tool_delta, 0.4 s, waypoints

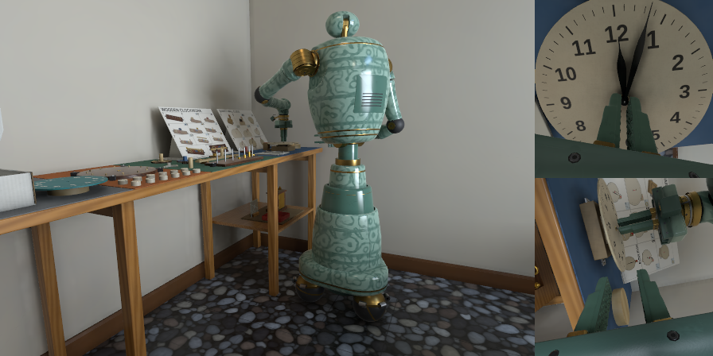R 304 108 2090, -95 6 29, -5 -100 3, 30. L 102 111 2116, 0 100 -1, 76 0 65, 8. Base. Camera 983, 0 17 99, 100 2 0

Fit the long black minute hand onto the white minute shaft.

R500500500 L500500501500500500505 B500500500
